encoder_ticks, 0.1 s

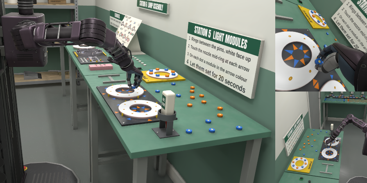R joints 104 35 -124 106 58 -35 58, 527 -58 838, 1 1 -100, 84 55 1, 17, tips 12 23 104, 20 53 105, 5 53 105, -8 35 48, -18 35 43. Torso joints 579. Base. Camera 311 -1410 1303, 16 93 -34, 99 -16 4
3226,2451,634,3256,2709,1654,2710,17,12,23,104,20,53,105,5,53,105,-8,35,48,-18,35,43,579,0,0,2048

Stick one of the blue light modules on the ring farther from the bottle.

3225,2511,628,3390,2619,1630,2748,2,14,37,101,19,46,104,5,47,103,-8,36,47,-18,34,43,580,0,0,2048
